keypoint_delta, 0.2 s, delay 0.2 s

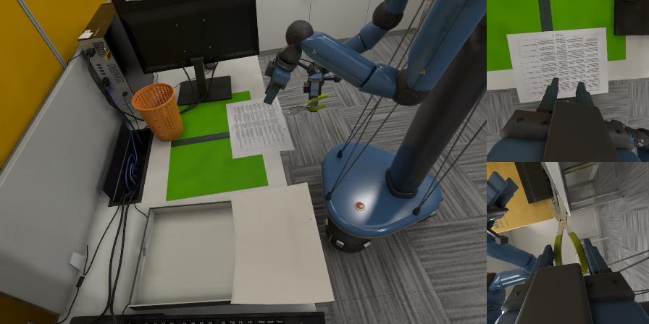R 197 694 857, -22 0 -98, 6 100 -1, 60. L 23 571 760, -40 91 7, 15 -1 99, 36. Base. Camera 1436, -9 76 64, 99 11 0

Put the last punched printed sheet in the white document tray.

R500500500500504500500495500 L558516516526511491529510491 B500500500
